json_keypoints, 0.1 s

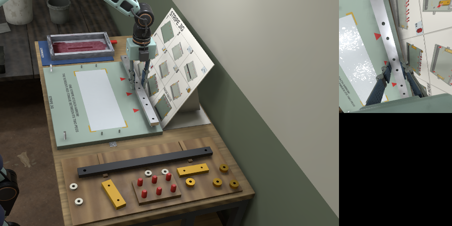R 619 157 64, 0 0 -100, 100 0 0, 29. Base. Camera 241 -1023 943, 32 71 -63, 94 -32 12
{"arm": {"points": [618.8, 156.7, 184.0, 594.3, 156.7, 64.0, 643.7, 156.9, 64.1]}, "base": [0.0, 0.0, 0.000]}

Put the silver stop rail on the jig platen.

{"arm": {"points": [618.7, 156.7, 181.0, 609.0, 156.8, 61.0, 629.0, 156.8, 61.0]}}
